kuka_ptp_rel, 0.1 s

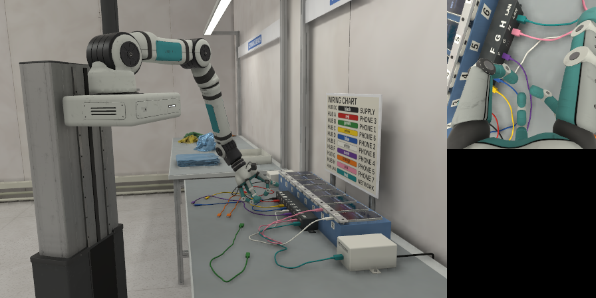R joints -72 79 78 -70 41 -34, 380 491 929, 61 -12 -79, -77 16 -62, 30, tips 0 -23 132, 111 -36 131, 13 19 133, -13 19 132, -111 -36 131. Torso joints 994. Base. Camera 636 -948 1366, -27 95 -16, 96 27 -3

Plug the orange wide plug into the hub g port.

PTP_REL {A1 -0.46, A2 0.95, A3 -3.45, A4 8.11, A5 3.11, A6 -0.96}
